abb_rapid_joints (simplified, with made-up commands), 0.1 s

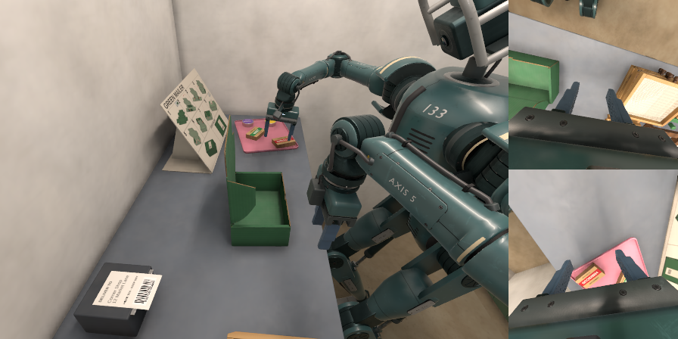R joints 83 72 -85 120 -102 91 -35, 400 -333 113, 10 -12 -99, 99 -12 11, 79. L joints 104 63 -89 127 99 -94 65, 366 231 211, 9 0 -100, 1 100 0, 50. Torso joints 343. Base. Camera 505 595 615, -2 -81 -58, -100 1 2
T_ROB_R: MoveAbsJ [82.5,71.9,-85.4,120.1,-102.2,90.5,-34.7], v10, fine, tool0;
T_ROB_R: g_MoveTo 78.8;
T_ROB_L: MoveAbsJ [104.0,62.6,-88.8,127.4,98.6,-94.4,64.8], v10, fine, tool0;
T_ROB_L: g_MoveTo 50.4;
Set_torso [343.2];
Set_base [0.0,0.0,0.0];

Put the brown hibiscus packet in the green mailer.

T_ROB_R: MoveAbsJ [80.6,77.8,-84.3,118.1,-99.8,89.4,-22.9], v300, fine, tool0;
T_ROB_L: MoveAbsJ [103.9,62.5,-88.9,127.3,98.5,-94.4,64.9], v10, fine, tool0;
Set_base [0.1,-0.1,0.0];
